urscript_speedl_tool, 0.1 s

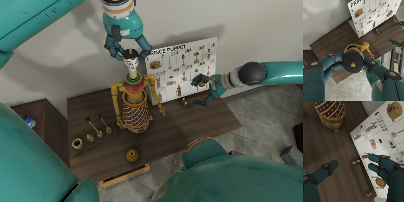R 211 513 401, -49 82 30, 3 -33 94, 64, tips 0 -41 141, 12 40 141, -12 40 141. L -52 276 347, 5 97 24, 96 1 -28, 43, tips 0 30 146, 12 -29 147, -12 -32 147. Base. Camera 709, 2 82 57, 100 -3 0

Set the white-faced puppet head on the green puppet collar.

speedl(in_tool([0.000, 0.000, 0.000, 0.00, 0.00, 0.00]), a=5) # right
rq_move(125) # right
set_thumb([0.000, 0.000, 0.000]) # right
set_index([0.000, 0.000, 0.000]) # right
set_middle([0.000, 0.000, 0.000]) # right
speedl(in_tool([-0.008, -0.003, 0.019, 0.02, 0.03, 0.05]), a=5) # left
rq_move(198) # left
set_thumb([0.000, 0.000, 0.000]) # left
set_index([0.000, 0.000, 0.000]) # left
set_middle([0.000, 0.000, 0.000]) # left
set_base([0.000, 0.000, 0.00])
